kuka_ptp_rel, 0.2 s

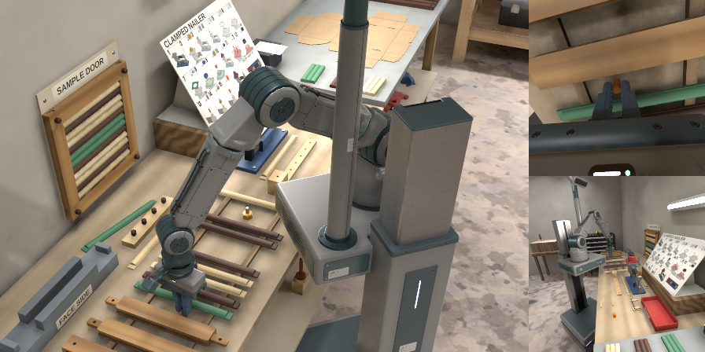R joints -109 50 -8 99 12 32 -37, -58 516 34, 0 0 -100, 77 64 0, 11. Torso joints 532. Base. Camera -1114 654 1179, 77 -24 -59, -31 -95 -1

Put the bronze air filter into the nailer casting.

PTP_REL {A1 -0.06, A2 -4.11, A3 -0.56, A4 1.55, A5 -0.84, A6 2.61, A7 0.72}
GRIP(8.2)
